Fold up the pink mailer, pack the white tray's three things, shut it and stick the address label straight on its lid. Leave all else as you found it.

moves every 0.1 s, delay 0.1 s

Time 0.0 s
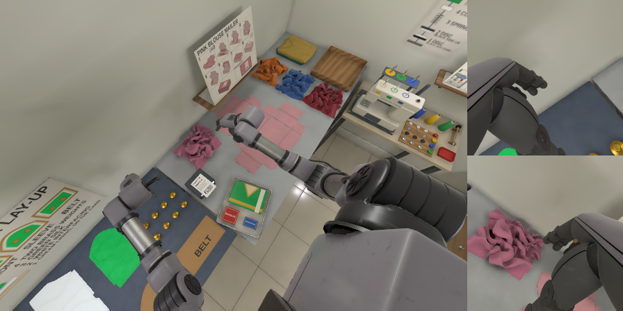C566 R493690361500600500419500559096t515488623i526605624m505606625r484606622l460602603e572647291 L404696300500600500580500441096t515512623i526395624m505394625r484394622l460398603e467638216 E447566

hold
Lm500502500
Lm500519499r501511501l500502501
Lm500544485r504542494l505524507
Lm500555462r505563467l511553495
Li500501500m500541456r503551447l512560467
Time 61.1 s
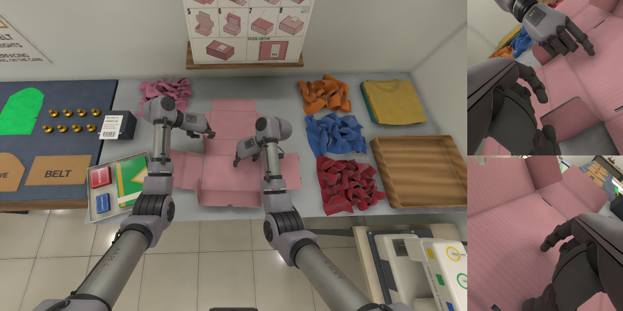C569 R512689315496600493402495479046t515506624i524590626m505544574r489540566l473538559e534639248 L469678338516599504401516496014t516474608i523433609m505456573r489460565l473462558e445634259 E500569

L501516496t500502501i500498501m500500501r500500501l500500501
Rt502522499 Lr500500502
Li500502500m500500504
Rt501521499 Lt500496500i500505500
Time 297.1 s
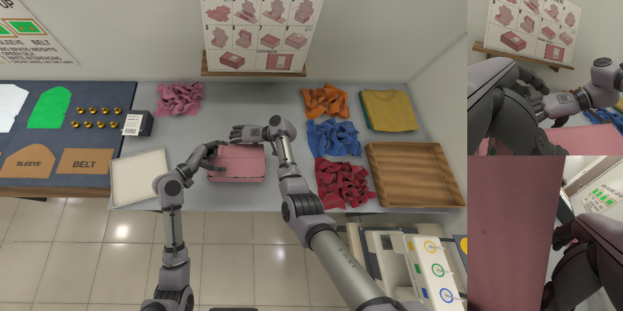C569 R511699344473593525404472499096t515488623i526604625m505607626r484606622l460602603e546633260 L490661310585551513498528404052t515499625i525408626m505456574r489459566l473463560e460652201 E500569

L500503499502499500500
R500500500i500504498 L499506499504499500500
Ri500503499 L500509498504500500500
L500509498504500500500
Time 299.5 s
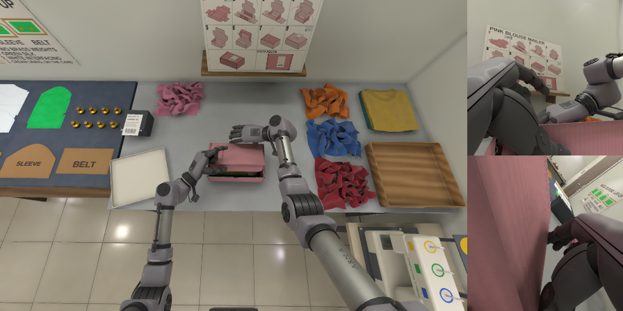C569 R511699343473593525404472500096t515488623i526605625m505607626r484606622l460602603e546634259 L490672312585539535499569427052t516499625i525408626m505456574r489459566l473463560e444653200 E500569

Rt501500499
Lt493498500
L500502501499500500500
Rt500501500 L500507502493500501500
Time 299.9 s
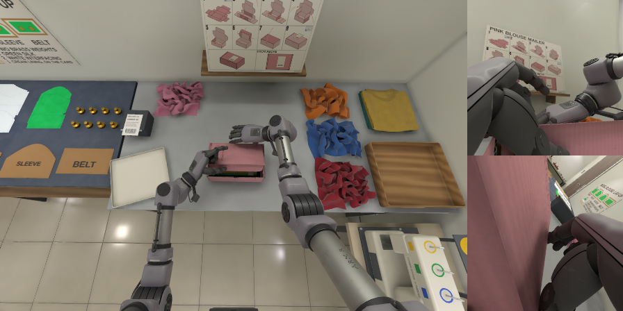C569 R511699344473593525404472500096t516489622i526605624m505607626r484606622l460602603e546634259 L490672312585539535499568427052t515500624i525408626m505456574r489459566l473463560e445653200 E500569

Rt500502501 L500510503488499501500
Rt500503501 L500511504487499501500
Rt500502501 L500512503487499502500
Rt500500501 L500512503487499502500t496494500
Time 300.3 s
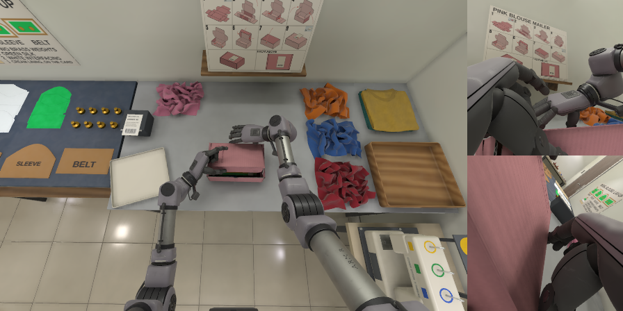C569 R511699344473593525404472500096t516491623i526605624m505607626r484606622l460602603e546634259 L490677313585545529499555416056t513503624i525408626m505456574r489459566l473463560e449653200 E500569

Rt500497500 L500512502486499502500t498492500
L500512501486499502500t500490501
L500512501486499502500t501488501l500500501
Rt500499500 L500512501485499502500t503488501
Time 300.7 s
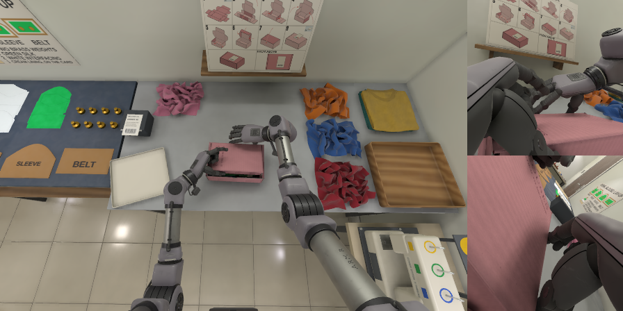C569 R511699343473593525404472500096t516488623i526605624m505607626r484606622l460602603e546634259 L490682313582554520498537407058t509505623i525408626m505456574r489459566l473462559e454653202 E500569

L499512500485499502500t505486501
L499511500485499502500t506486502
L499511498486499502500t507485502
L498509495486499502500t508484502
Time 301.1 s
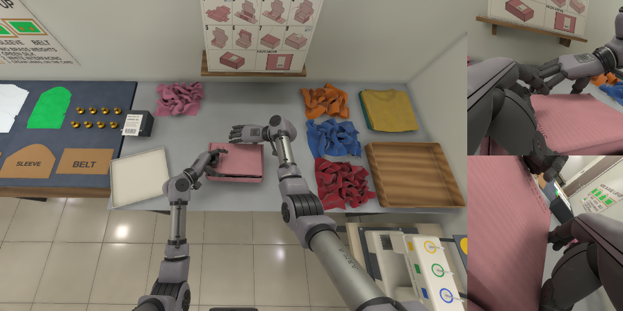C569 R511699344473593525404472500096t515487623i526607624m505607626r484606622l460602603e546634259 L489686312578562509497518402058t509505623i525408626m505456574r489459566l473462560e459652204 E500569

L497508492486499501500t508482501
R500501498 L497506492487500500500t506484501
R500496500 L499507492487500500500
R501487504501500499500 L499508492486501501500t501494500
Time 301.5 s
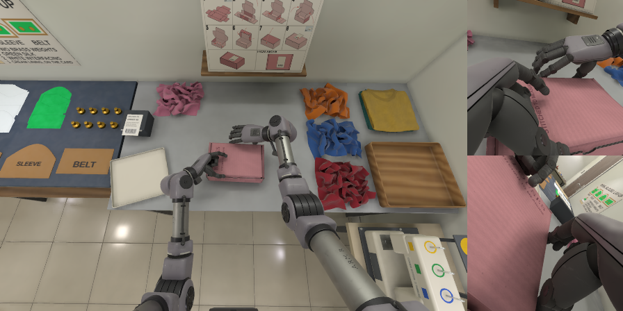C569 R511699343473593525404472500096t515488623i526605625m505607626r484606622l460602603e546634259 L488689309576565497496500400044t518492625i525408626m505456574r489459566l473462560e460652206 E500569

R501475507 L499509494487501501500t499499500
R501465507i500501500 L499510496490501501500t497508500r500501501l500501499
R500469502 L500512495493500500500t497511500
R499484499 L500511494495500499500t497510500
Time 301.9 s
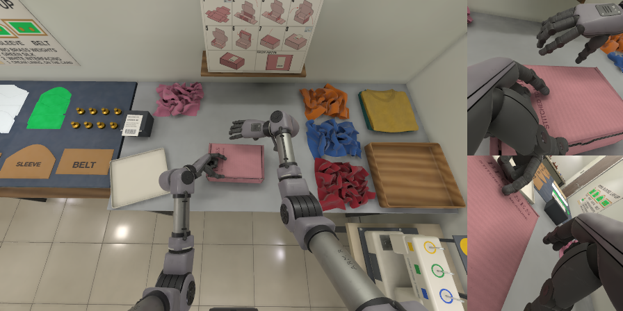C569 R512688346474593526404473500096t515487623i526605624m505607626r484606622l460602603e545635258 L487691308574566487495486401045t517492625i525408626m505456574r489460566l473463559e461652209 E500569

R506493494499500501500 L498506493498500498500i500499500
R521491489 L495497492504499498500l500499501
R532488483 L494488492508498498500
R537486483 L494480495511499499500l500499501
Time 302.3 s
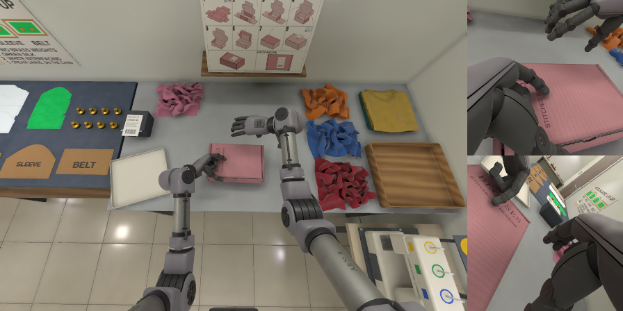C569 R517682343473593526404472500096t515488623i526606624m505607626r484606622l460602603e550638254 L486690306573567490496490401053t515500625i525407626m505456574r489460567l473463559e460652206 E500569

R538484485 L494477498512499500500
R537484485500500500500 L493477498512499500500
R530488486 L495481497509499500500
R515494492 L497491498
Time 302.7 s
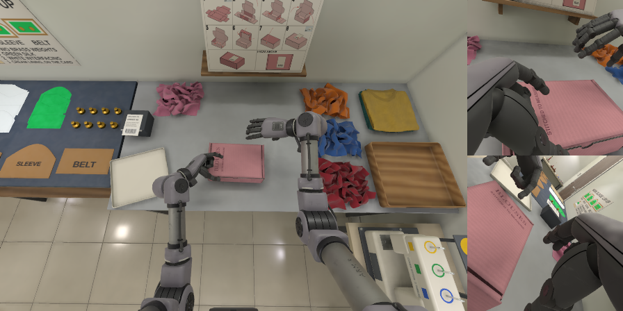C569 R533676336474593526404473500096t515488623i526606624m505607626r484606622l460602603e561642247 L483680306573568502497507400053t515500625i525407626m505456574r489460567l473463560e460652200 E500569

L499498500501500500500
L499500501
hold
hold
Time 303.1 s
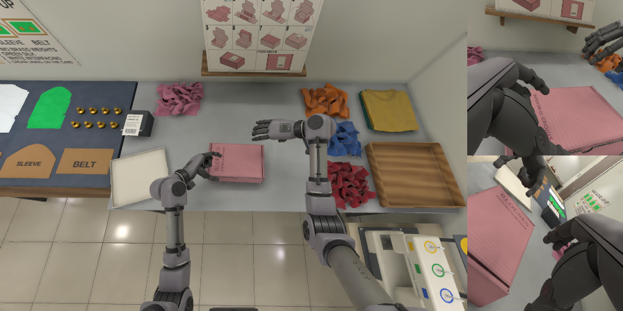C569 R535675335473593526404472500096t515488623i526606624m505607626r484606622l460602603e562642247 L483679305573568504497509400053t515500625i525407626m505456574r489460567l473462560e459652199 E500569

hold
Rt511509503i501505498m500502500
Rt544534499i501514494m500512497r499507498l500501499
Rt559565482i503527483m500531489r499515495l498507495
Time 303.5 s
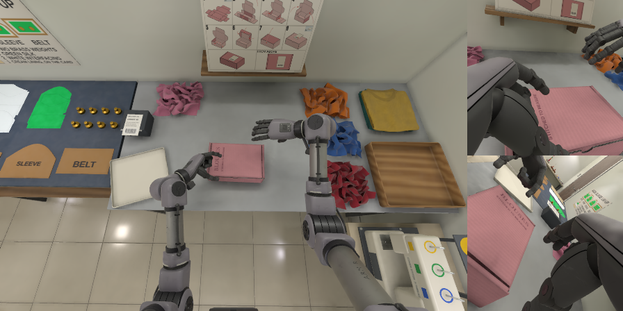C569 R535675335473593526404472500096t531498626i527611622m505610625r484608622l460602603e562642247 L483679305573568504497509400053t515500625i525407626m505456574r489460567l473462560e459652199 E500569

Rt544586462i504531476m500540480r497529484l497514489
Rt499586453i503522481m500527485r497527482l497515488
Rt479556467m500513490r498518486l497513488
Ri500504495m500507494r499510491
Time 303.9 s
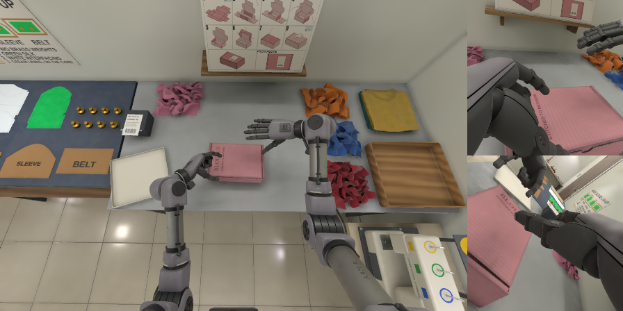C569 R535675335473593526404472500033t567597577i530641599m505648607r481639604l457619590e562642247 L483679305573568504497509400053t515500625i525407626m505456574r489460567l473462560e459652199 E500569

Ri500502498m500505495r499506494l499504495
R500501499t496502499 L499499500
R498508487497502501500m500502497 L491495496
R496517472494504501500m500503497 L481490492500500501500
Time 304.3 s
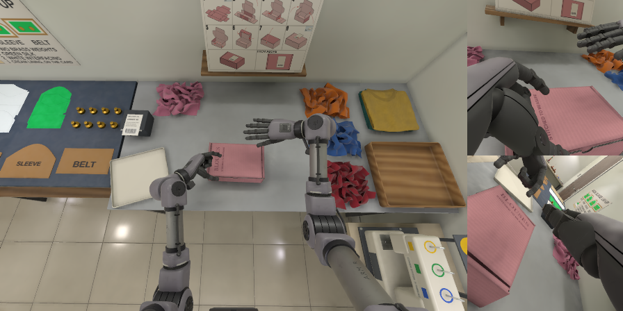C569 R535676334473593525404472501028t556604574i530643597m505651606r480645598l456621587e562643245 L482678305573568504497509400053t515500625i525407626m505456574r489460567l473462560e458652199 E500569

R494522462492504501500 L475488489
R494521462492504502500 L475487490
R495520464492504502500m500501498 L476486492
R494521462491504501500 L477486492500500501500
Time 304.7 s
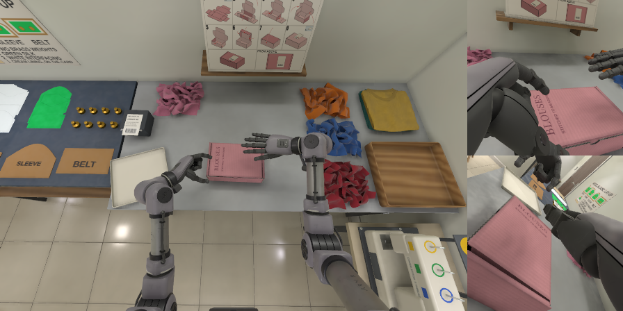C569 R532685317473595516405471511030t556604574i530643597m505654602r480645598l456621587e561649231 L471672301572569504497509400053t515500625i525407626m505456574r489460567l473462560e445653195 E500569

R493521462491505501500m500499500 L484491494
R493520464492504502500
R493518476495502501500
R490518489498501500500
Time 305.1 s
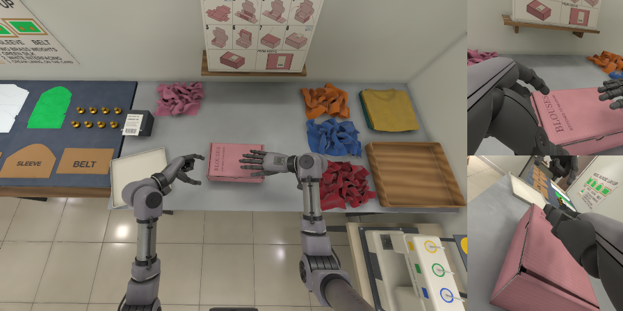C569 R529694303472596507406471519029t556604574i530643597m505653602r480645598l456621587e559652219 L467670299572569504497508400053t515500625i525407626m505456574r489460567l473462560e439653193 E500569

R487518496
R487518496
R492517497 L500500499
R497514499
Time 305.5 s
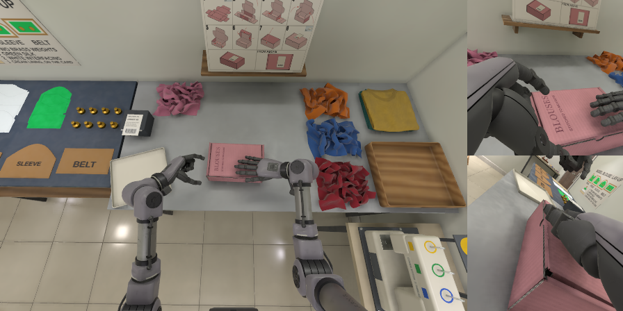C569 R524701301472596506406471520029t556604574i530643597m505653602r480645598l456621587e554653217 L467670299572569504497508400053t515500625i525407626m505456574r489460567l473462560e439653193 E500569

R500512501
R501510501
R501510500i500501499m500500501
R500510500m500500501
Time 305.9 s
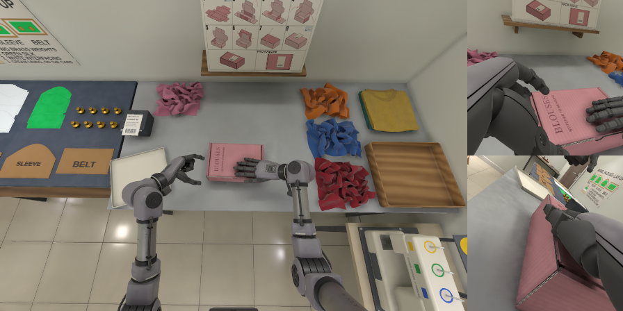C569 R525706301471596507406470519031t556604574i530644596m505655600r480645597l456621587e554653218 L467670299572569504497509400053t515500625i525407626m505456574r489460567l473462560e439653193 E500569

R500507500i500499501m500499502r500499500
R500503500i500497503m500497504r500499501
R501496500i500497502m500497504r500498502l500501499
R504489500i500498502l500500499
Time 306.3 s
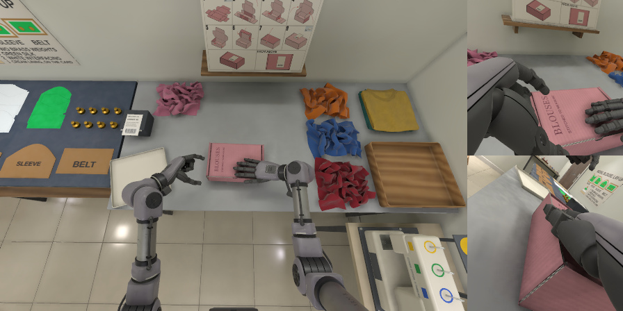C569 R525706301470595507407470519030t556604574i530643597m505655600r480646596l456621587e555653218 L467670299572569504497509400053t515500625i525407626m505456574r489460567l473462560e439653193 E500569

R505485501r500498502
R504485501r500500501l500500499
R502490501l500501499
R501496500m500500499
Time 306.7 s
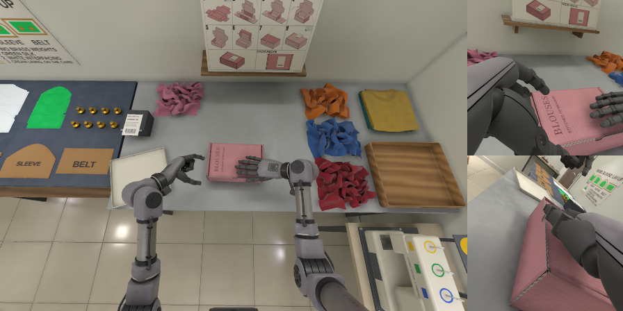C569 R526701302472596507406471520029t556604574i530643597m505653603r480645597l456622585e556653218 L467670299572569504497509400053t515500625i525407626m505456574r489460567l473462560e439653193 E500569

hold
hold
R505489514500503500500
R511479528500506500500
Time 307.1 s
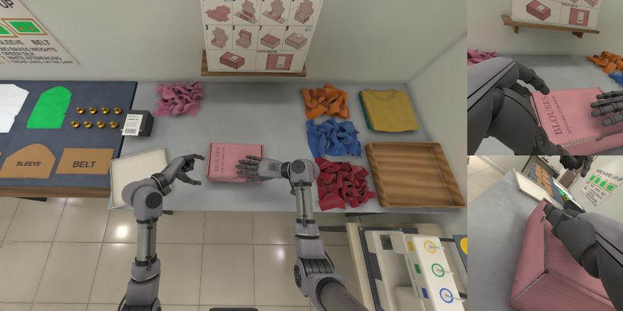C569 R527699303472596507407471521029t556604574i530643597m505653602r480645598l456622585e556652219 L467670299572570504497508400053t515500625i525407626m505456574r489460567l473462560e439653193 E500569

R514474536500507500500
R513475535500507500500
R511475533500507500500
R512475533500507500500 L500500500
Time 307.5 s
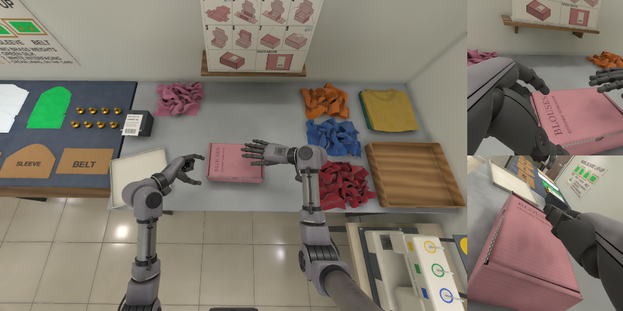C569 R533688318473596510409471531029t556604574i530643597m505653602r480645598l456622585e560650230 L467670299572569504497509400053t515500625i525407626m505456574r489460567l473462560e439653193 E500569

R512475534500507500500
R511476532500507500500
R507485519
hold
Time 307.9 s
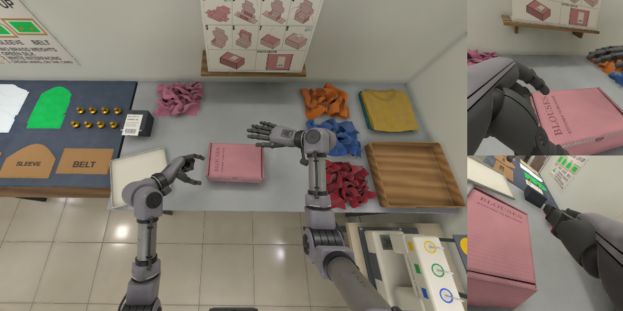C569 R537679331473596512412471539029t556604574i530643597m505653602r480645598l456622585e563646239 L467670299572569504497509400053t515500625i525407626m505456574r489460567l473462560e439653193 E500569

R500501499501500500500
hold
hold
hold
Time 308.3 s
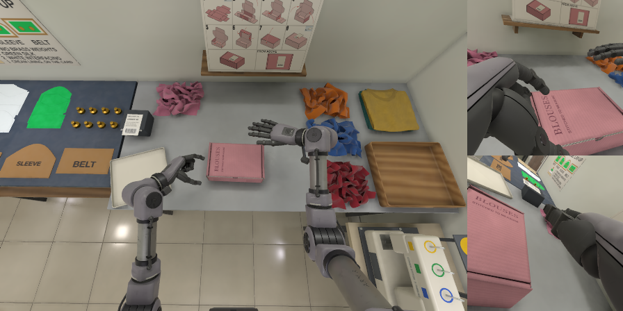C569 R537679331473596512412471538029t556604574i530643597m505653602r480645598l456622585e563646239 L467670299572569504497509400053t515500625i525407626m505456574r489460567l473462560e439653193 E500569

Lt500501499i500498500m500500504
Lt500505500i501494500m500498521
Lt500509499i501491500m500477542
Lt500511499i501492500m500445545
Li501494499m500447529
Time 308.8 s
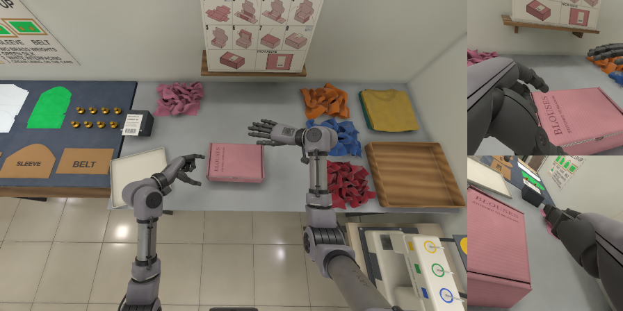C569 R537679331473596512412471538029t556604574i530643597m505653602r480645598l456622585e563646239 L467670299572569504497509400069t515506624i525399626m505446608r489460567l473462560e439653193 E500569

Lm500465509
Lm500483500
Lm500491499
hold
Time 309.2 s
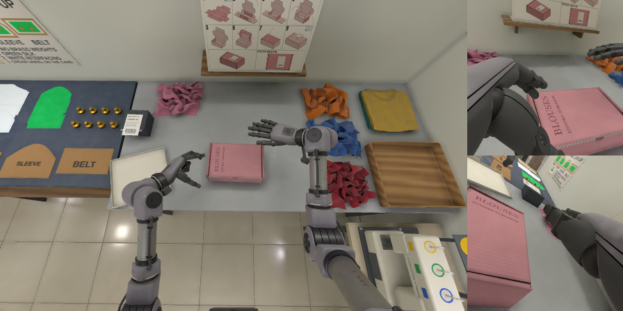C569 R537679331473596512412471538029t556604574i530643597m505653602r480645598l456622585e563646239 L467670299572569504497509400096t515512623i526395625m505397626r489460567l473462560e439653193 E500569

L498501501500499500500
L493504504501496501500
L485507509502492503500
L476510514503488504500
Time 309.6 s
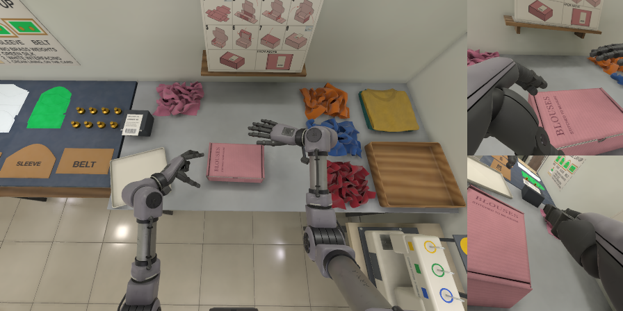C569 R537679331473596512412471538029t556604574i530643597m505653602r480645598l456622585e563646239 L465671301571570507501509400096t515512623i526395625m505394625r489460567l473462560e438652193 E500569

L467511517504484506500
L459511518506481508500
L453509519510480510500
L451506517513481511500
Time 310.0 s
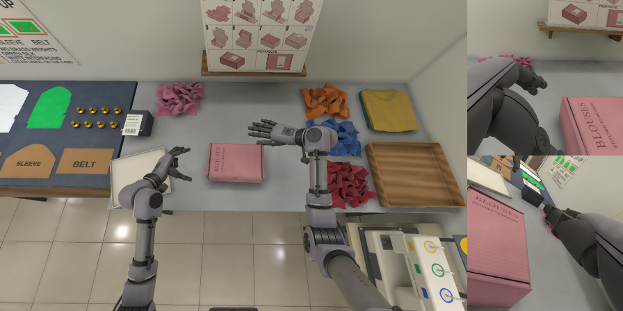C569 R537679331473596512412471538029t556604574i530643597m505653602r480645598l456622585e563646239 L450676309560575528523518404096t515512623i526395624m505394625r489460567l473462560e434652191 E500569

L450500514516482513500
L454494511519485514500
L463488507521490515500
L474484504521496514500
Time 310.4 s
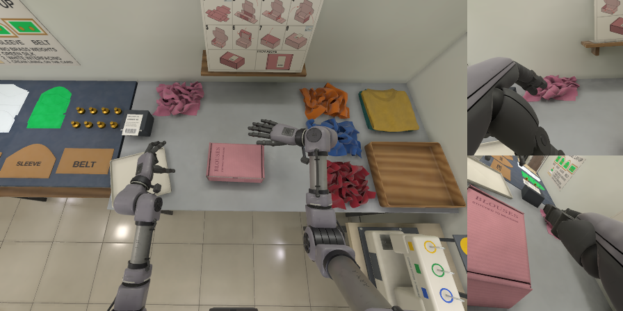C569 R537679331473596512412471538029t556604574i530643597m505653602r480645598l456622585e563646239 L428675316536573558538545419096t515512623i526395624m505394625r489460567l473462560e429650187 E500569

L487482502521501512500
L500482500521506509500
L510484498519511507500
L518488495515514506500
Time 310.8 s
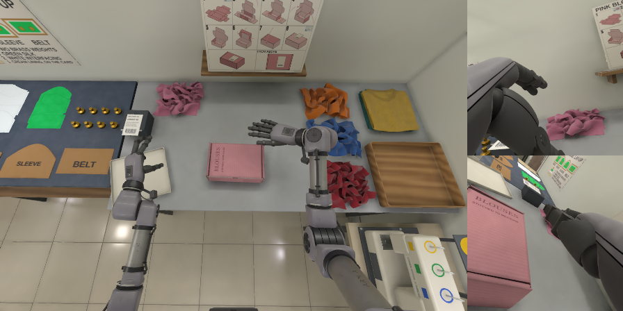C569 R537679331473596512412471538029t556604574i530643597m505653602r480645598l456622585e563646239 L424667317529558576525572435096t515512623i526395624m505394625r489460567l473462560e425649186 E500569

L521492492513515504500
L521497489510516503500
R500500500 L519500489506515502500
L516502490504512502500
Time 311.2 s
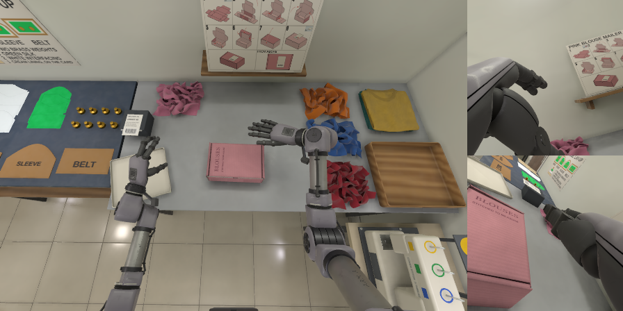C569 R537679331473596512412471538029t556604574i530643597m505653602r480645598l456622585e563646239 L433663313542547578507583445096t515512623i526395624m505394625r489460567l473462560e423649186 E500569

L511502492502509501500
L507502495
L502500498500502500500
L500500500
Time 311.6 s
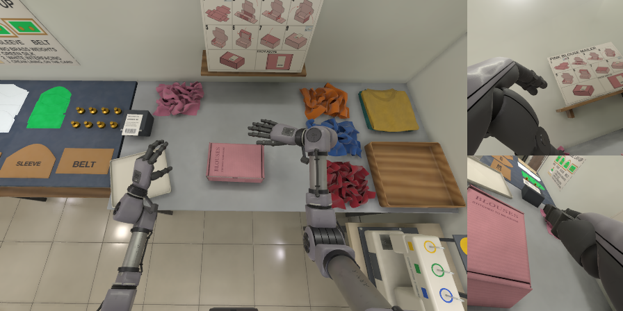C569 R537679331473596512412471538029t556604574i530643597m505653602r480645598l456622585e563646239 L437664310549546574501585447096t515512623i526395624m505394625r489460567l473462560e422649186 E500569

hold
hold
B500501500
B502508499
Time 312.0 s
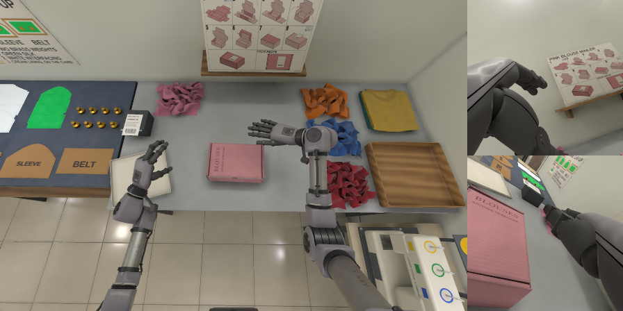C569 R537679331473596512412471538029t556604574i530643597m505653602r480645598l456622585e563646239 L437664310549546574500585447096t515512623i526395624m505394625r489460567l473462560e422649186 E500569

B506519498
B510532497
B513543495
B515551494
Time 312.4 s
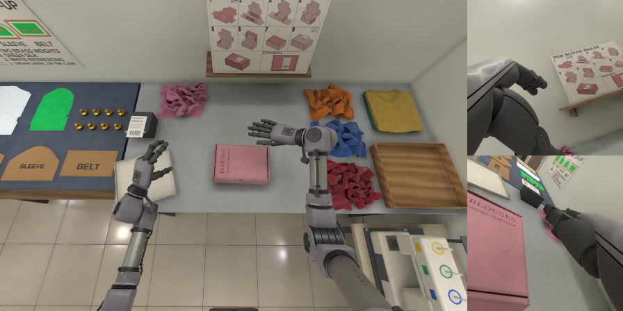C569 R537679331473596512412471538029t556604574i530643597m505653602r480645598l456622585e563646239 L437664310549546574500585447096t515512623i526395624m505394625r489460567l473462560e422649186 E500569

B518557494
B519561494
B520563493
B519562493
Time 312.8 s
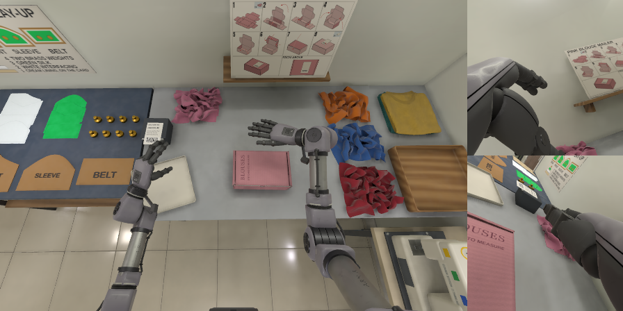C569 R537679331473596513412471538029t556604574i530643597m505653602r480645598l456622585e563646239 L437664310549546574500585447096t515512623i526395624m505394625r489460567l473462560e422649186 E500569

B517557493
B515550494
B513542495
B510533497
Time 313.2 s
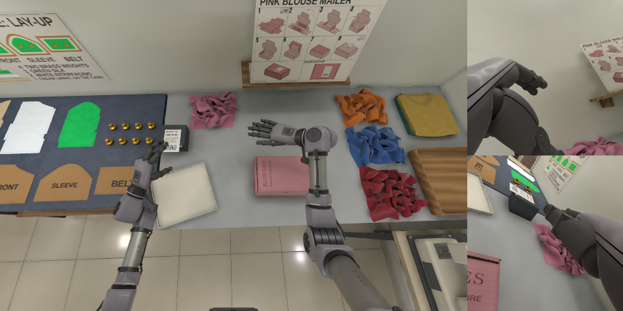C569 R537679331473596512412471538029t556604574i530643597m505653602r480645598l456622585e563646239 L437664310549546574500585447096t515512623i526395624m505394625r489460567l473462560e422649186 E500569

B507521498
B503509499
hold
hold
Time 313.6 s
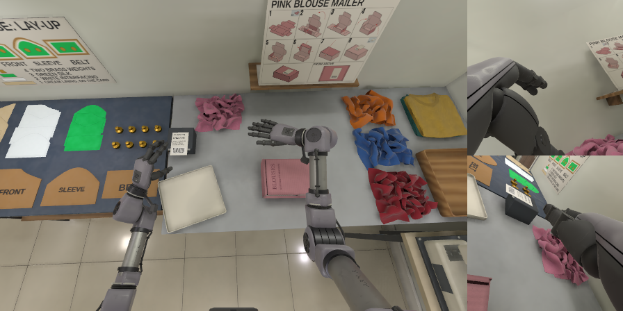C569 R537679331474596512412471538029t556604574i530643597m505653602r480645598l456622585e563646239 L437664310549546574500585447096t515512623i526395624m505394625r489460567l473462560e422649186 E500569

hold
hold
L500500500
hold
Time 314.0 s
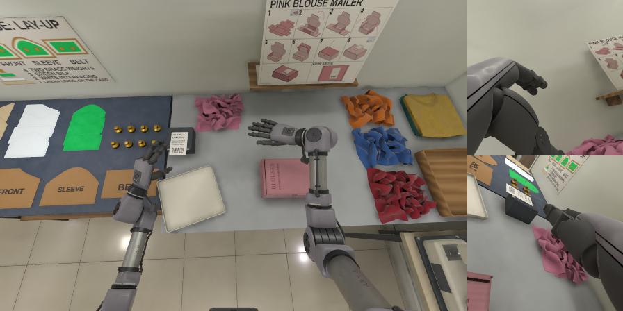C569 R537679331473596512412471538029t556604574i530643597m505653602r480645598l456622585e563646239 L437664310549546574500585447096t515512623i526395624m505394625r489460567l473462560e422649186 E500569

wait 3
L500506500t500493502i500504501m500503500
L500513501t500489502i499508501m500506500
L500516501t500487501i499510501m500509500
L500515502t500488500i499510500m500510500
